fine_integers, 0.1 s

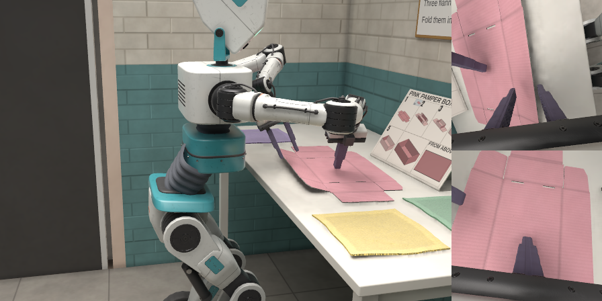R 477 -79 30, 5 42 -91, 99 -12 0, 0. L 321 3 64, 42 -5 -91, -90 11 -42, 50. Base. Camera -284 -1582 536, 22 94 -27, 97 -23 1
47714,-7916,3005,-21068,-18658,-4644,0,32054,340,6397,-18695,21034,-4677,4984,0,0,0

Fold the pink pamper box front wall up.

47690,-7950,2321,-21041,-18675,-4651,20,32737,196,5211,-18718,21040,-4669,4984,-15,2,-2
